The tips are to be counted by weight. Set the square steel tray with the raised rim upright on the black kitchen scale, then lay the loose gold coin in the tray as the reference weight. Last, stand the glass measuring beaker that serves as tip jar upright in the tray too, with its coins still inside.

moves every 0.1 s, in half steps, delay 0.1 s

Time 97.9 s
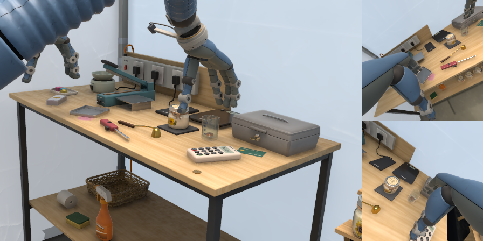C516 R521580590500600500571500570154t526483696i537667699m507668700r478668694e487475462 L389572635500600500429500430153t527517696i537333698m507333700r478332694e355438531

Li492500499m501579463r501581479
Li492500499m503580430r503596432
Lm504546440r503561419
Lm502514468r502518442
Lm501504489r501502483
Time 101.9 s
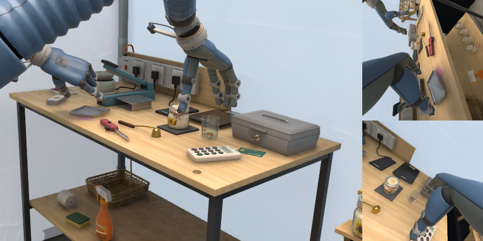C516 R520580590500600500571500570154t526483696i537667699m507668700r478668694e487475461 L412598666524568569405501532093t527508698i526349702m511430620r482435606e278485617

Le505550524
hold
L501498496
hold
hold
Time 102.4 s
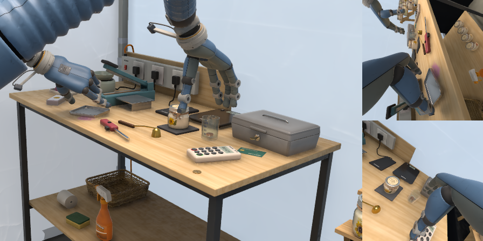C516 R520580590500600500571500570154t526483696i537667699m507668700r478668694e487475461 L414603669527567569406503534093t527508698i526349702m511430620r482435606e277495621

hold
hold
L499494494
hold
L499492494
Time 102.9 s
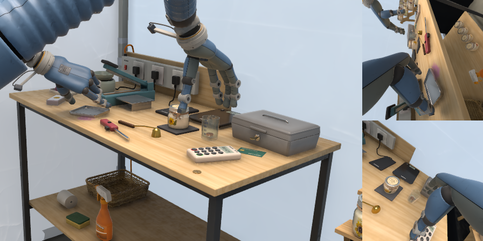C516 R521580590500600500571500570154t526483696i537667699m507668700r478668694e487475461 L414603669527567569406503534093t527508698i526349702m511430620r482435606e277495621

hold
hold
hold
L500498498
L500502498
L498506498
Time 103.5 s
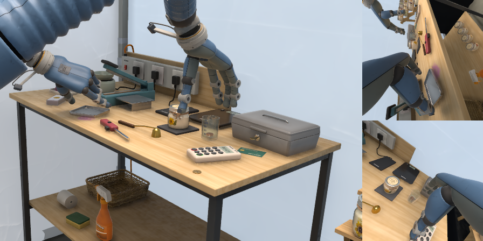C516 R521580590500600500571500570154t526483696i537667699m507668700r478668694e487475461 L414603669527567569406503534093t527508698i526349702m511430620r482435606e277495621

L498510500
L496510501
L496510501502500502500
L498508498
L500508498
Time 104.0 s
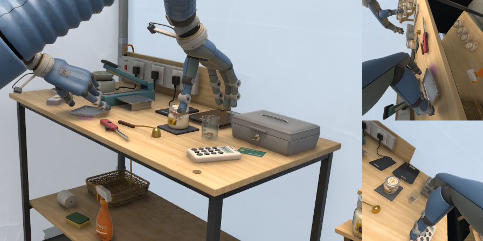C516 R521580590500600500571500570154t526483696i537667699m507668700r478668694e487475461 L414606670527567569406502534093t527508698i526349702m511430620r482435606e277497622

L499510496500500500500
L500510498
L498510498
L500510498
L499510496
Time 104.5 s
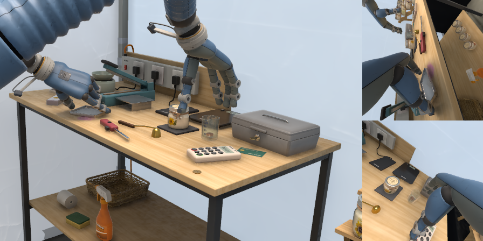C516 R521580590500600500571500570154t526483696i537667699m507668700r478668694e487475461 L414609670527567569406502534093t527508698i526349702m511430620r482435606e277499623

L499510496
L500508498
L500510498
L500494498
Li500491498
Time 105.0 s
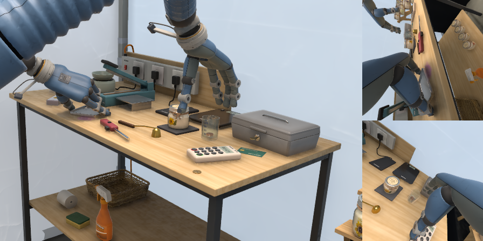C516 R521580590500600500571500570154t526483696i537667699m507668700r478668694e487475461 L414611670526567570406501534093t524509697i526349702m511430620r482435606e278500624

Lt503500501i500489497
Li500493498
Li500498499
L499496496
Lt501496500i500498499
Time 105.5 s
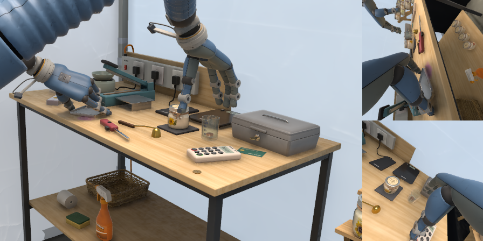C516 R521580590500600500571500570154t526483696i537667699m507668700r478668694e487475461 L414611670527567569406502534095t526509698i527346701m511430620r482435606e278500624

L498496498t500490499i500503498
L498498500t500490500
L498498502500500502500t501489500i500503498
L498498502t501489500i500508499
Lt502498500i500501500
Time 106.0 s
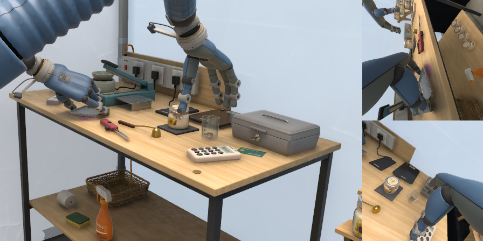C516 R521580590500600500571500570154t526483696i537667699m507668700r478668694e487475461 L413611670526567570406501534079t525496698i527353700m511430620r482435606e279499624

Lt501495501i500505501m500500497r500500497
Lt502489501i501511501m500501495r500500495
Lt502485501i501516501m500501495
Lt502485501i501514501m500500495r500500495
Lt502483501i501516501m500500495r500500495
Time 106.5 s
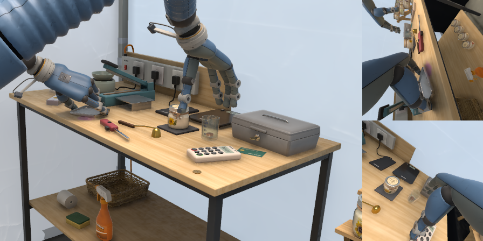C516 R521580590500600500571500570154t526483696i537667699m507668700r478668694e487475461 L413611670526567570406501534076t525495698i527355700m511431614r482435601e279499624

Lm500500495r500500495
Lm500500495r500499496
Lm500500495r500499496
Lm500500495r500499496
Lm500499496r499499496
